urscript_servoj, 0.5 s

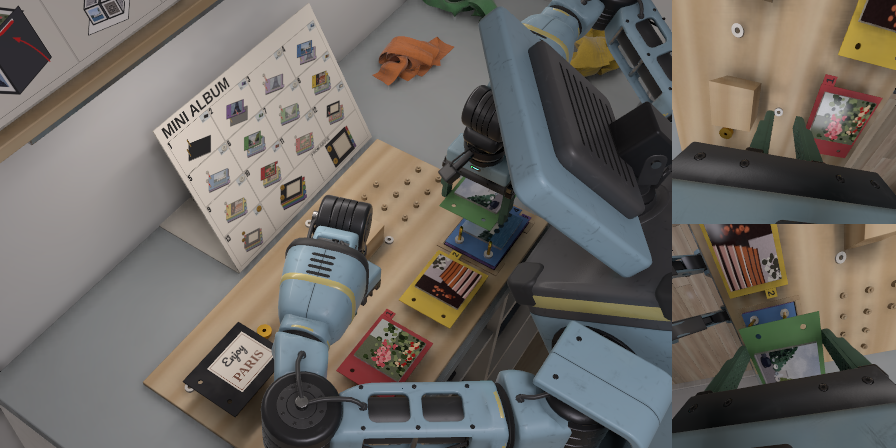R joints 150 32 -108 124 -72 76 -4, 394 -107 107, 0 -1 -100, 100 1 0, 99. L joints 125 45 -88 115 93 -93 -20, 468 187 77, 1 1 -100, -100 1 -1, 27. Torso joints 324. Base. Camera 15 846 1224, 37 -53 -76, -82 -58 0
servoj([2.6113, 0.5530, -1.8807, 2.1697, -1.2653, 1.3210, -0.0623]) # right
rq_move(25) # right
servoj([2.1842, 0.7787, -1.5392, 2.0043, 1.6158, -1.6188, -0.3523]) # left
rq_move(191) # left
set_torso([0.324])
set_base([0.000, 0.000, 0.0000])

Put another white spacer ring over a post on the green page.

servoj([2.6211, 0.5781, -1.8982, 2.2562, -1.2802, 1.2965, -0.0068]) # right
rq_move(34) # right
servoj([2.1540, 0.8071, -1.5563, 1.9929, 1.5753, -1.5969, -0.3925]) # left
set_base([0.000, 0.000, -0.0001])
